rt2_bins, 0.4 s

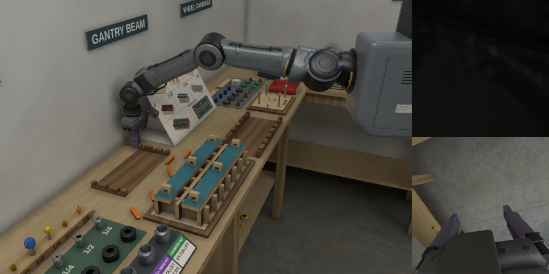R 533 -196 773, 0 0 -100, -43 -90 0, 94. L 180 882 865, 0 0 -100, 97 -25 0, 13. Base. Camera -1068 477 1551, 88 9 -46, 10 -99 -1

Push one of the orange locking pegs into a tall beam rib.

0 128 128 129 128 128 128 0 128 128 130 128 128 128 254 128 128 128
